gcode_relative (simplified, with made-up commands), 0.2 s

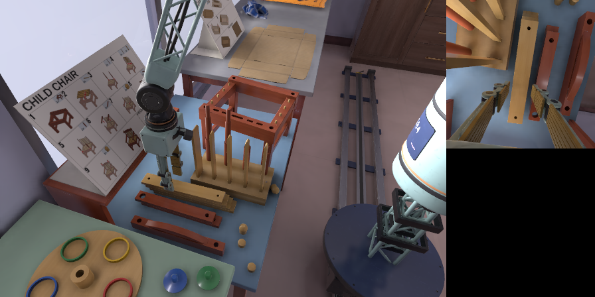R 841 257 91, -1 0 -100, -5 100 0, 59. Base. Camera 479 778 819, 24 -68 -70, -94 -33 0

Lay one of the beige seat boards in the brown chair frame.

G91 G1 X-0.3 Y-0.5 Z-13.1
